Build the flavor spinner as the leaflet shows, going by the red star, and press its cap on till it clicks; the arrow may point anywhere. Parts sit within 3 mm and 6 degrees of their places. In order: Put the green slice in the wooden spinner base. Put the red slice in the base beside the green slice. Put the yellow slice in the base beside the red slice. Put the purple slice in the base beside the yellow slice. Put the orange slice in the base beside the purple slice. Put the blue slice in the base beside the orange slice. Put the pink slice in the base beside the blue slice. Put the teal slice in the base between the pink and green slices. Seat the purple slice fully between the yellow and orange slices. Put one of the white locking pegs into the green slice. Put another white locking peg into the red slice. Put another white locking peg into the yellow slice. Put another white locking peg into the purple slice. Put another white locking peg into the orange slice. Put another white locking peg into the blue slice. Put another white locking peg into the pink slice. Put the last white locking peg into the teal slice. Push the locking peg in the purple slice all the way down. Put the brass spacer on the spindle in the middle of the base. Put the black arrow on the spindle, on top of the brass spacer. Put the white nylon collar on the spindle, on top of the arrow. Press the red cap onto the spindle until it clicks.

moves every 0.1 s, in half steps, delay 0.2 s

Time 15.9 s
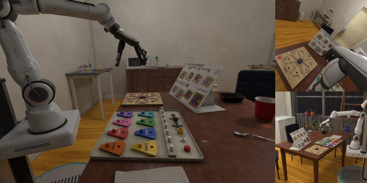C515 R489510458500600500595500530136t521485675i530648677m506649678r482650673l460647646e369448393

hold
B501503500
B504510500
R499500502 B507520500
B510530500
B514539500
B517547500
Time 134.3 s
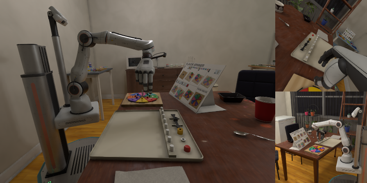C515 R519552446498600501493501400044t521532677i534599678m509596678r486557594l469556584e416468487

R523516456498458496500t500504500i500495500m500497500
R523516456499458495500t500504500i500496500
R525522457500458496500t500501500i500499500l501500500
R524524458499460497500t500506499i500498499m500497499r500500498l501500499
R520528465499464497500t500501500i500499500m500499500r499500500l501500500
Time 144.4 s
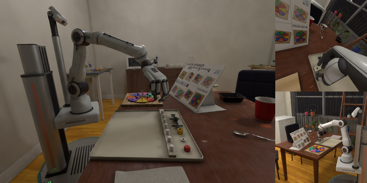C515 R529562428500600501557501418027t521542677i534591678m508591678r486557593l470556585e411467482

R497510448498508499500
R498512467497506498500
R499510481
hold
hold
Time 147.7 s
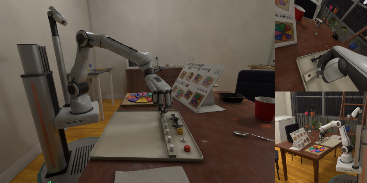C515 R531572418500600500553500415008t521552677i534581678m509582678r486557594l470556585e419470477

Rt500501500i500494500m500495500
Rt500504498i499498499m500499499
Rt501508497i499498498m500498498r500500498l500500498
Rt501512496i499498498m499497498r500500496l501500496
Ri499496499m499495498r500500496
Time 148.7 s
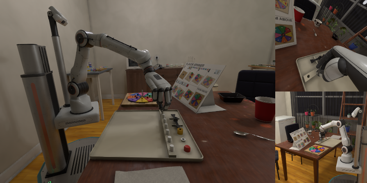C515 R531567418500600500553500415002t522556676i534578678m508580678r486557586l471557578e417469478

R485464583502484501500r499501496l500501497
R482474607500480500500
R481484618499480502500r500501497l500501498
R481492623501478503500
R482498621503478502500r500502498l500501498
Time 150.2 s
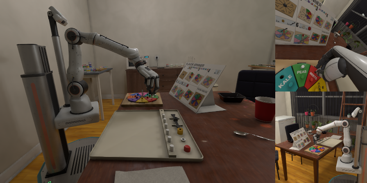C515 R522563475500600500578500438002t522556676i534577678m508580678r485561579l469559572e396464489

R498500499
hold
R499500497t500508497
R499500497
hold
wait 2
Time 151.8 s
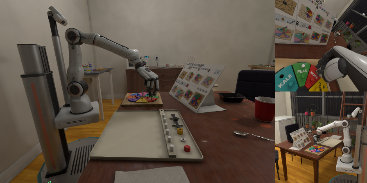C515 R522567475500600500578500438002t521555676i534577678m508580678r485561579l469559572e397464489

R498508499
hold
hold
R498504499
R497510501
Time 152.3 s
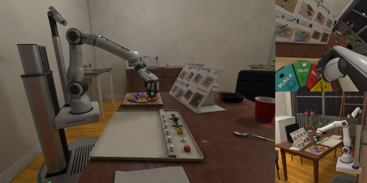C515 R522569474500600500578500438002t521555676i534577678m508580678r485561579l469559572e398464489

R497512501t500508498i498496498m500494497
R497508501
R498504499
hold
hold
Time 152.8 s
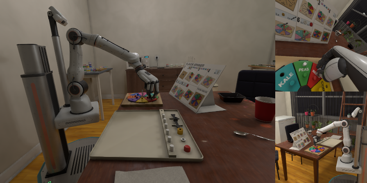C515 R522571475500600500578500438002t521555676i533577678m509580677r485561579l469559572e398464489

hold
hold
R500498500
hold
hold
R500496500t500506498i500497499m500496498
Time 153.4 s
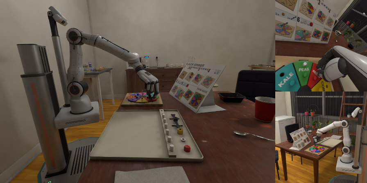C515 R522571475500600500578500438002t521555676i533577678m509580677r485561579l469559572e399464489

Rt500502500i500499500m500499500
R498496499t500499500i500501500m500501500
R498496499t500499500i499502500m500501500
R498486499t500498500m500502500
R499474495500502500500t500497500i500503500m500502500
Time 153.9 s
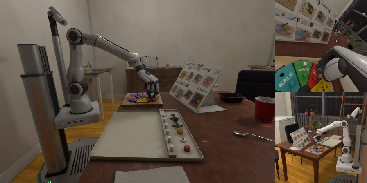C515 R522570475500600500578500438005t521554677i533579678m509581678r485561579l469559572e398464489

R501464470500506500500t500494500i500506500m500506500r500499502l500499502
R503464437500510500500t500490500i500512500m500511500
R505472406500516500500i500509500m500508500r500497509l501497507
R508480385500520500500m500503500r500498506l501499504
R510488374500522500500t501498500r501496506l501498508
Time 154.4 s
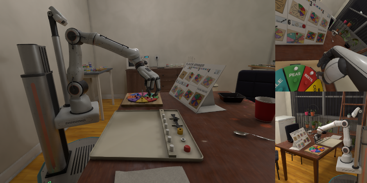C515 R523562459500600500572500431026t521543677i533590678m509592678r486558585l469557577e398464488

R509494371498522499500r500498505l501499506
R509500371498522499500
R509502376498522499500
R508504385496522500500r500501502l501500501
R507508398496520500500r500501502
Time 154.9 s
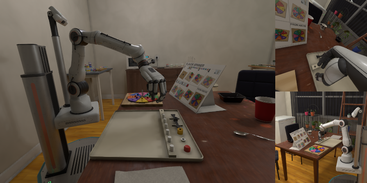C515 R526561427500600502558502419027t521542677i533591678m509591678r486556591l470556584e409466482

R505510418496516500500r500501502
R503512437497512498500
R502512460
R501512478497504501500
R499506493497502501500
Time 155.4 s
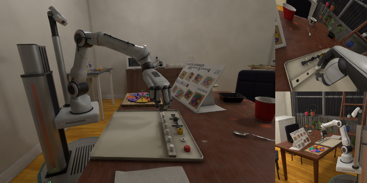C515 R527565406500600501547501412027t521542677i533591678m509591678r486557593l470556584e417470475

hold
hold
hold
hold
hold
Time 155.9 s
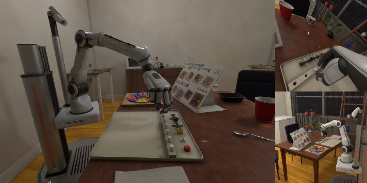C515 R528565405500600500546500411027t521542677i533591678m509591678r486557593l470556584e418470474

hold
R499498502
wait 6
R506504501
R512512502
R512520502
R509522500
R504518500
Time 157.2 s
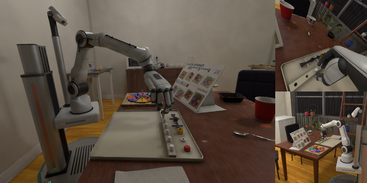C515 R530568405499600500546501411027t521542677i533591678m509591678r486557593l470556584e421471474

R499514502
hold
R499500502
hold
hold
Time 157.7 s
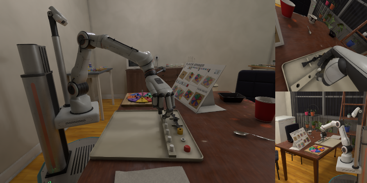C515 R530572406500600500546500411027t521542677i533591678m509591678r486557593l470556584e422472473

Rt500503500i501498500m500498500
Rt500505500i501496500m500495500
Rt500505500i500496500
Rt500505500i500496500m500495500
Rt500504500i500496500m500495500
Rt500504500i500496500m500495500
Rt500504500i500495500m500495500
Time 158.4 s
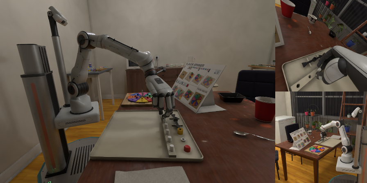C515 R530572406500600500546500411014t522549677i534585678m509584678r486557593l470556584e422472473

Rt500505500i500495500m500495500
Rt499505500i500495500m500495500
Rt499500500i500495500m501500500
Ri500495500m500501499
Rt500504499i500499500m500497499
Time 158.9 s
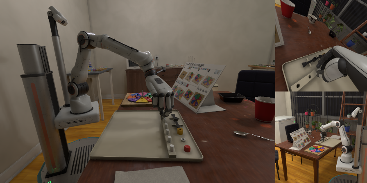C515 R530571406500600500546500411005t522552677i534578678m509579679r486557593l470556584e422472473

Rt501509498i499500499m500495498r500500499l500500499
Rt501511497i499499499m500494498r500500496l500500496
R497496501l501500496
R497486501t500508498i499496499r500500496l501501496
R499474502r500500496l501501496
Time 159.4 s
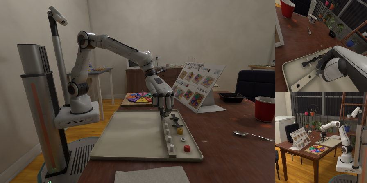C515 R530572406500600500546500411003t522554677i534578678m509579678r486557591l470556582e422472473

R497460505r500501496
R493454517500496500500r500501496l500501497
R481456545500488500500r500501496l500501497
R467464573500482500500
R457470595500478500500r499501497l500501497
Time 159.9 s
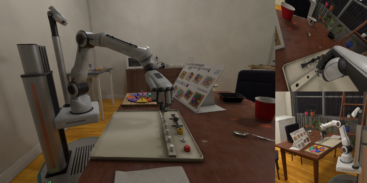C515 R529562410500600500550500413003t522554677i534577678m509579678r486558584l470557576e416469476

R455480608500474500500t499509497m499494497r499502498
R452488613502472501500t500510497i499496498m499493497r499502498l500501498
R452494613503472502500t500511496r500502498
R452500613503474502500r500502498l500501499
R455504610503474502500
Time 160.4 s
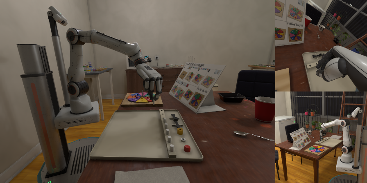C515 R518557436501600499567499426002t522555677i534577678m508579678r486559581l469559573e394464487

R459508601503476502500
R464512588503478502500
R470516568503482502500
R478520550503488502500
R487520532503492502500
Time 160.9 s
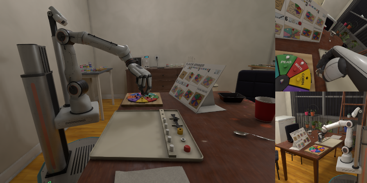C515 R507559463501600498582498443002t522555676i534577678m508579678r486561579l469560572e377464490

R495518513t499509497
R500510504t499508498
Rt499506498i499497499m500494498
hold
Rt499507498m500495498
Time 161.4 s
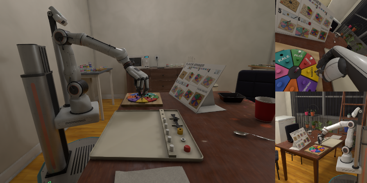C515 R504563469500600500585500447002t522554677i534577678m508579678r486561579l469560572e376464490

hold
hold
hold
R501500498
hold
hold
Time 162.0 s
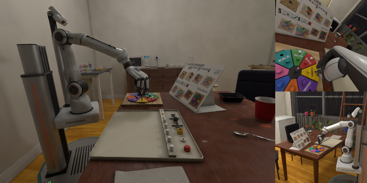C515 R504563469500600500585500447002t522554677i533577678m509579679r486561579l469560572e377464490

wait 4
R498506499
R497512498
R497516498
R498514499
R500514500
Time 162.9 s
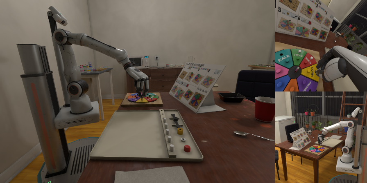C515 R504565468500600500585500447002t522554677i533577678m509579679r486561579l469560572e377464490

R500514500
R500510500
hold
hold
hold
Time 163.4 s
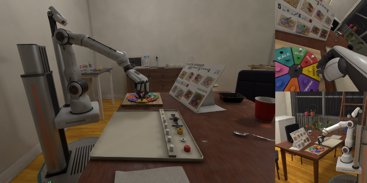C515 R504568468500600500585500447002t522554677i533577678m509579679r486561579l469560572e379464490

R498504499
R497510498
R498512496
R499510497
R500506500
Rt498508497m500494497
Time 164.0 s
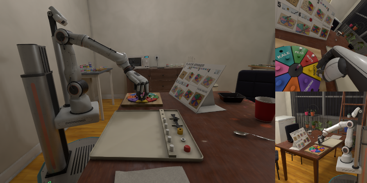C515 R504571468500600500585500447002t522554677i533577678m509579679r486561579l469560572e379464490

Rt498509497
Rt498510497m500493497
Rt499508498m500495498
R498498499t500502499i500499499m500498499
Rt500499500i500501500m500501500
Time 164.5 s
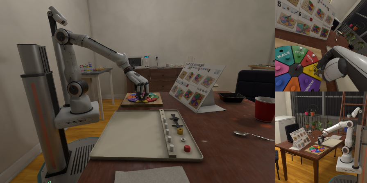C515 R504571468500600500585500447002t522554677i533577678m509579679r486561579l469560572e379464490

Rt500498500i500501500m500501500
R500496500t500498500i500502500m500502500
R500486500t500497500i500503500m500502500
R500474496t500495500i500506500m500506499r500499502l500499502
R509466473500504500500t500490500i500511500m500511499l500500504
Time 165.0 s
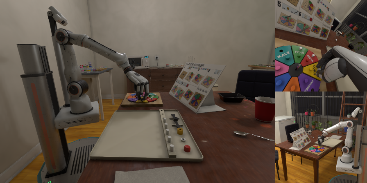C515 R504569468500600500585500447009t522551677i534580678m509582679r486561579l469560572e379464490

R516466447500508500500m500509499r500497508l500498505
R524472417500512500500m500505500r500498506l501497508
R530482395500518500500l501498505
R536488385500520500500r500500503l501500504
R536492385498518499500t499500500r500500503l501500502
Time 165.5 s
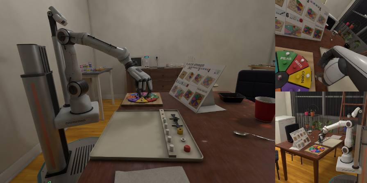C515 R510562447500600501578501437028t522542677i534591678m509592678r486558587l469556581e385463489

R535496382497518498500r500500503l501500502
R535498382497520498500r500500503
R534500384497520498500r500500503l500499502
R535502386497518498500r500500503
R532506396497518498500r500499502l501499501
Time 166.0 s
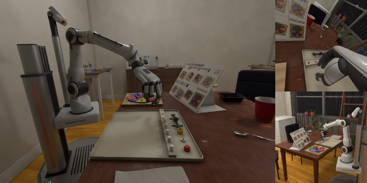C515 R519561419500600502567501426028t521542677i534591678m509592678r486558592l469556583e404465481

R527508407497516498500
R521508427497512498500
R516510444496510500500
R511510465
R506510481497504498500
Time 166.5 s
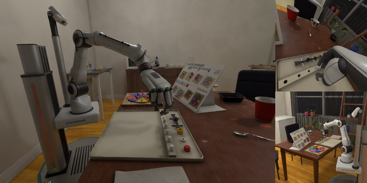C515 R526564395500600502557502418028t521542677i534591678m509592678r486557594l470555584e418471470

hold
hold
hold
hold
R499500502
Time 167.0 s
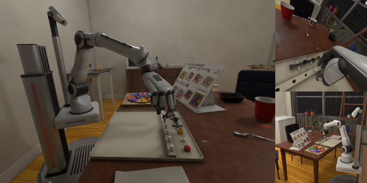C515 R527565393500600500556500417028t521542677i534591678m509592678r486557594l470555584e420472469

hold
hold
hold
R498498503
hold
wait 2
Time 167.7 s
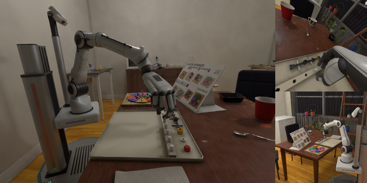C515 R527566393500600500556500417028t521542677i534591678m509592678r486557594l470555584e419472469

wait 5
R498496499
hold
hold
hold
R503506502
R510512503
R510518503
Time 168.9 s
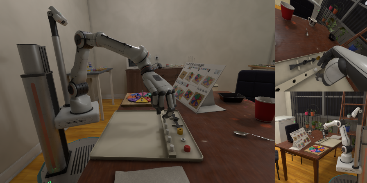C515 R527565393500600500556500417028t521542677i534591678m509592678r486557594l470555584e420472469

R506520501
R500520500
R498514499
hold
R499498502
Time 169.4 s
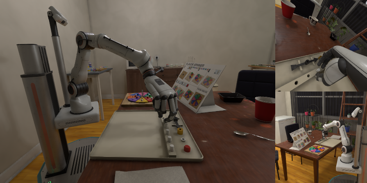C515 R529571393500600500556500417028t521542677i534591678m509592678r486557594l470555584e422473468

hold
R499498502
Rt500503500i500499501m500497500
Rt500505500i500497501m500495500
Rt500505500i500496500m500495500
Rt500505500i500493500m500495500
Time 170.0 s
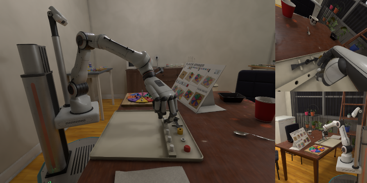C515 R529572393500600500556500417024t521544677i534590678m509589678r486557594l470555584e422473468

Rt500504500i500494500m500495500
Rt500504500i500494500m500495500
Rt500504500i500493500m500495500
Rt500504500i500494500m500495500
Rt500505500i500493500m500495500
